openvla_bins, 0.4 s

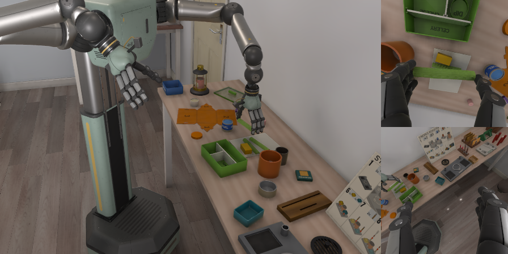R -122 -111 992, 65 72 24, -27 53 -80, 126, tips 0 -75 145, 23 74 147, 0 74 147, -23 74 147. L 256 -16 1513, -1 86 51, -49 -45 74, 121, tips 0 70 145, 23 -64 147, 0 -68 146, -23 -64 147. Base. Camera 903, 1 -86 -51

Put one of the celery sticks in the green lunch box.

128 128 128 128 128 128 255 128 128 128 128 128 128 128 128 128 128 128 128 70 153 93 126 139 135 215 128 128 127 128 128 128 128 128 128 128 128 128 128 128 128
